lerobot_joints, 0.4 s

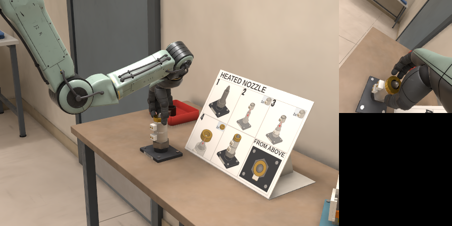R joints 18 16 90 37 -97 -73, 583 -30 988, 0 0 -100, 46 89 0, 54, tips 20 19 149, 31 92 150, 8 93 150, -13 48 79. Torso joints 824. Camera -535 -1095 1561, 69 63 -34, 67 -74 -1
{"j1.pos": 17.8, "j2.pos": 15.9, "j3.pos": 90.4, "j4.pos": 36.9, "j5.pos": -97.0, "j6.pos": -72.6, "grip.pos": 47, "thumb_x.pos": 19.6, "thumb_y.pos": 19.0, "thumb_z.pos": 148.6, "index_x.pos": 31.2, "index_y.pos": 92.5, "index_z.pos": 150.0, "middle_x.pos": 8.2, "middle_y.pos": 92.7, "middle_z.pos": 150.0, "ring_x.pos": -13.3, "ring_y.pos": 48.3, "ring_z.pos": 79.3, "t1.pos": 824.3}

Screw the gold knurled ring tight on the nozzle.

{"j1.pos": 15.7, "j2.pos": 26.2, "j3.pos": 75.0, "j4.pos": 37.0, "j5.pos": -111.8, "j6.pos": -100.5, "grip.pos": 47, "thumb_x.pos": 19.9, "thumb_y.pos": 18.9, "thumb_z.pos": 148.6, "index_x.pos": 31.1, "index_y.pos": 91.9, "index_z.pos": 150.0, "middle_x.pos": 8.2, "middle_y.pos": 92.7, "middle_z.pos": 150.0, "ring_x.pos": -13.3, "ring_y.pos": 48.3, "ring_z.pos": 79.4, "t1.pos": 824.2}
